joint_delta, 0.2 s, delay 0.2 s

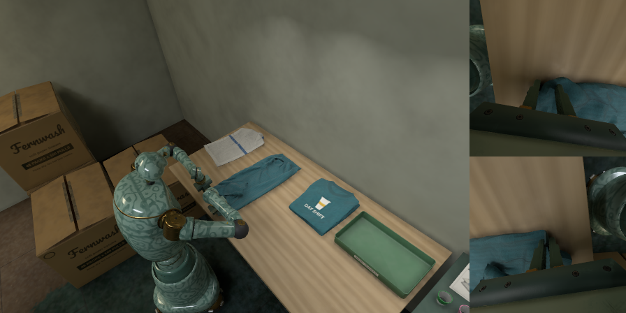R joints 77 30 -92 125 89 -113 44, 391 -85 16, 22 -1 -98, -98 4 -22, 8. L joints 80 39 -93 127 89 -105 30, 404 128 19, 19 -1 -98, 98 -4 19, 30. Torso joints 266. Base. Camera 34 -1112 1428, 33 67 -67, 82 -55 -14

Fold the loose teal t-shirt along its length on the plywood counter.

R496501499498495503497499 L516500509476564502471500 B500500500
